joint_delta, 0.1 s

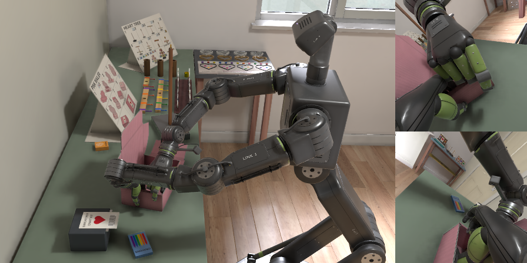R joints 74 8 -98 71 99 -25 -32, 506 154 838, 12 24 -96, 14 96 26, 40, tips 15 9 116, 15 84 116, 6 43 75, -10 40 66, -21 39 60. L joints 65 18 -56 34 94 -84 -91, 577 159 806, -3 0 -100, 15 99 -1, 4, tips 15 -41 123, 21 -60 125, 5 -61 123, -13 -64 121, -28 -59 109. Torso joints 409. Base. Camera 263 1307 1755, 9 -87 -49, -99 -12 4

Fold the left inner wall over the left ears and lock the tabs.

R498495487489519514482499t500500500i500500500m500500500r500500500l499500500 L501499500498500498500496t501488496i500511497m499503498r500500500l500501500 T499 B500500500
